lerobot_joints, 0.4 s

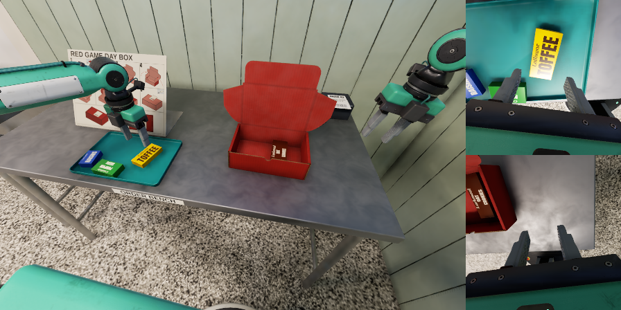R joints 114 51 -104 96 113 -84 44, 605 -267 184, 1 21 -98, -3 -98 -21, 43. L joints 118 67 -119 104 100 -85 20, 549 422 98, -1 1 -100, -24 -97 0, 67. Torso joints 485. Base. Head 12 44. Camera 135 17 500, 70 15 -70, 21 -98 0
{"right_j1.pos": 113.5, "right_j2.pos": 51.0, "right_j3.pos": -104.4, "right_j4.pos": 95.6, "right_j5.pos": 113.2, "right_j6.pos": -84.1, "right_j7.pos": 44.3, "right_grip.pos": 39, "left_j1.pos": 118.0, "left_j2.pos": 66.6, "left_j3.pos": -118.9, "left_j4.pos": 103.7, "left_j5.pos": 99.6, "left_j6.pos": -85.0, "left_j7.pos": 20.0, "left_grip.pos": 61, "t1.pos": 485.4, "forward.pos": 0.0, "left.pos": 0.0, "turn_left.pos": 0.0, "pan.pos": 11.9, "tilt.pos": 44.0}

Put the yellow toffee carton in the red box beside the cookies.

{"right_j1.pos": 113.5, "right_j2.pos": 51.0, "right_j3.pos": -104.4, "right_j4.pos": 95.6, "right_j5.pos": 113.2, "right_j6.pos": -84.1, "right_j7.pos": 44.3, "right_grip.pos": 39, "left_j1.pos": 112.2, "left_j2.pos": 64.6, "left_j3.pos": -121.7, "left_j4.pos": 102.1, "left_j5.pos": 96.7, "left_j6.pos": -77.2, "left_j7.pos": 19.8, "left_grip.pos": 61, "t1.pos": 485.5, "forward.pos": 0.0, "left.pos": 0.0, "turn_left.pos": 0.0, "pan.pos": 12.0, "tilt.pos": 44.0}
